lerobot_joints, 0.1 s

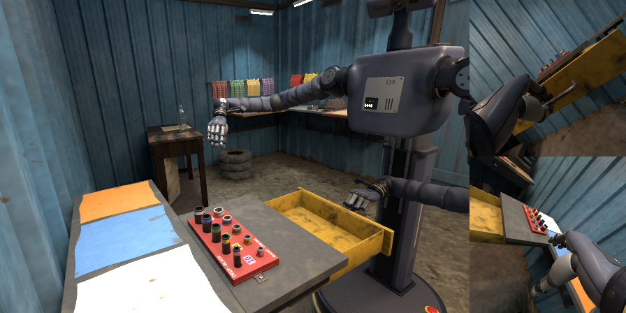R joints 24 70 -19 84 121 -64 -65, 528 -407 952, 20 28 -94, 53 77 34, 96, tips 15 -12 123, 21 106 124, 4 106 125, -13 107 122, -28 104 102. L joints 3 20 -99 101 -80 -97 100, 254 3 729, 70 0 -71, -71 0 -70, 0, tips 15 -40 123, 24 -51 126, 5 -49 124, -10 -43 55, -22 -42 50. Torso joints 681. Base. Camera 970 499 1207, -46 -84 -29, -87 50 -5
{"right_j1.pos": 24.4, "right_j2.pos": 70.4, "right_j3.pos": -19.0, "right_j4.pos": 83.9, "right_j5.pos": 121.3, "right_j6.pos": -63.8, "right_j7.pos": -65.3, "right_grip.pos": 100, "right_thumb_x.pos": 15.0, "right_thumb_y.pos": -12.1, "right_thumb_z.pos": 123.1, "right_index_x.pos": 21.1, "right_index_y.pos": 105.7, "right_index_z.pos": 124.2, "right_middle_x.pos": 4.0, "right_middle_y.pos": 106.3, "right_middle_z.pos": 125.3, "right_ring_x.pos": -12.5, "right_ring_y.pos": 106.7, "right_ring_z.pos": 121.6, "right_little_x.pos": -28.2, "right_little_y.pos": 104.4, "right_little_z.pos": 102.2, "left_j1.pos": 3.5, "left_j2.pos": 19.8, "left_j3.pos": -99.0, "left_j4.pos": 100.8, "left_j5.pos": -80.1, "left_j6.pos": -96.6, "left_j7.pos": 100.4, "left_grip.pos": 0, "left_thumb_x.pos": 14.6, "left_thumb_y.pos": -40.3, "left_thumb_z.pos": 123.2, "left_index_x.pos": 23.5, "left_index_y.pos": -51.4, "left_index_z.pos": 125.8, "left_middle_x.pos": 4.9, "left_middle_y.pos": -49.0, "left_middle_z.pos": 123.7, "left_ring_x.pos": -9.9, "left_ring_y.pos": -43.3, "left_ring_z.pos": 55.4, "left_little_x.pos": -21.9, "left_little_y.pos": -42.1, "left_little_z.pos": 50.5, "t1.pos": 680.7, "forward.pos": 0.0, "left.pos": 0.0, "turn_left.pos": 0.0}

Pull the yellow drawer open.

{"right_j1.pos": 24.1, "right_j2.pos": 70.6, "right_j3.pos": -18.9, "right_j4.pos": 84.1, "right_j5.pos": 121.4, "right_j6.pos": -63.6, "right_j7.pos": -65.4, "right_grip.pos": 100, "right_thumb_x.pos": 14.9, "right_thumb_y.pos": -12.0, "right_thumb_z.pos": 123.1, "right_index_x.pos": 21.1, "right_index_y.pos": 105.6, "right_index_z.pos": 124.3, "right_middle_x.pos": 3.9, "right_middle_y.pos": 106.3, "right_middle_z.pos": 125.3, "right_ring_x.pos": -12.6, "right_ring_y.pos": 106.7, "right_ring_z.pos": 121.6, "right_little_x.pos": -28.2, "right_little_y.pos": 104.3, "right_little_z.pos": 102.2, "left_j1.pos": 3.2, "left_j2.pos": 20.0, "left_j3.pos": -99.2, "left_j4.pos": 101.3, "left_j5.pos": -80.6, "left_j6.pos": -96.9, "left_j7.pos": 100.1, "left_grip.pos": 0, "left_thumb_x.pos": 17.4, "left_thumb_y.pos": -70.7, "left_thumb_z.pos": 108.1, "left_index_x.pos": 19.5, "left_index_y.pos": -34.5, "left_index_z.pos": 117.8, "left_middle_x.pos": 5.5, "left_middle_y.pos": -41.5, "left_middle_z.pos": 119.2, "left_ring_x.pos": -10.2, "left_ring_y.pos": -42.7, "left_ring_z.pos": 55.6, "left_little_x.pos": -21.5, "left_little_y.pos": -42.1, "left_little_z.pos": 50.4, "t1.pos": 681.1, "forward.pos": 0.0, "left.pos": 0.0, "turn_left.pos": 0.0}
